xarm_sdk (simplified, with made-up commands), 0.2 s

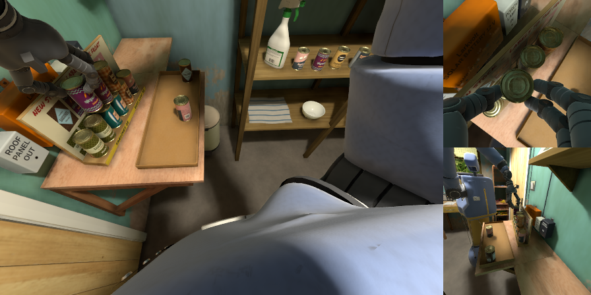R 598 152 227, 42 4 -91, 15 -99 2, 40, tips 0 -34 176, 15 33 178, -15 23 177. Base. Camera 117 -32 500, 49 -23 -84, -42 -91 0
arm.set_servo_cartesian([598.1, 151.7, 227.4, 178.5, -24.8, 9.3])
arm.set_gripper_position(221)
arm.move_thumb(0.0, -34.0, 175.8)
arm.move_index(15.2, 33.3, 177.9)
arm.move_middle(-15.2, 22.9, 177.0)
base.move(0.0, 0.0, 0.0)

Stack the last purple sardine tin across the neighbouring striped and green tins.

arm.set_servo_cartesian([602.8, 158.1, 215.8, 178.9, -24.6, 11.7])
arm.set_gripper_position(139)
arm.move_thumb(0.0, -15.6, 170.8)
arm.move_index(15.2, 16.5, 173.7)
arm.move_middle(-15.2, 10.5, 173.0)
